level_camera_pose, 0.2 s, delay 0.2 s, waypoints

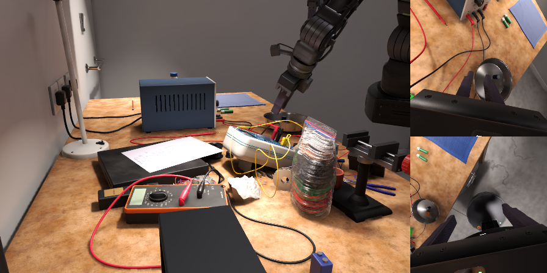R 417 39 1303, 0 100 0, 54 0 84, 110. L 223 240 964, -18 83 53, 64 -31 70, 27. Camera 335, 0 33 95, 100 0 0
R604510576500600500554500584110 L556560491482583553564469570027

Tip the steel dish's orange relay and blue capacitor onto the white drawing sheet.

L556561492481582554564469570027
